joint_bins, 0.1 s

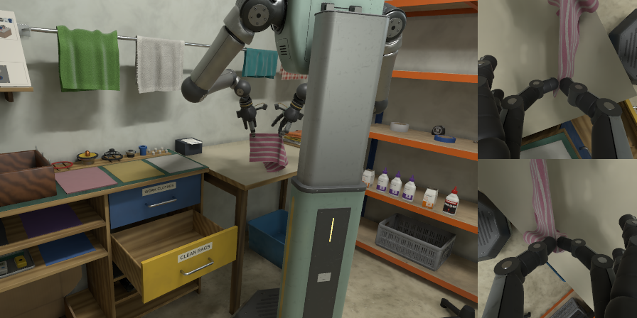R joints 22 24 -39 106 -76 -54 124, 473 -41 963, 28 31 -91, 96 -8 27, 0, tips 0 -10 144, 23 79 145, 0 6 146, -23 80 144. L joints 24 33 -38 105 -76 -42 115, 477 99 962, 22 -33 -92, -96 7 -26, 0, tips 0 11 144, 23 -78 145, 0 -6 145, -23 -78 145. Torso joints 933. Base. Camera -992 514 1286, 93 -22 -29, -22 -97 6

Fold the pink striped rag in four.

129 136 122 134 129 133 132 0 128 129 128 128 128 128 128 126 127 128 128 128 127 132 120 136 136 126 134 0 128 128 128 128 128 128 128 128 128 128 128 128 128 128 128 128
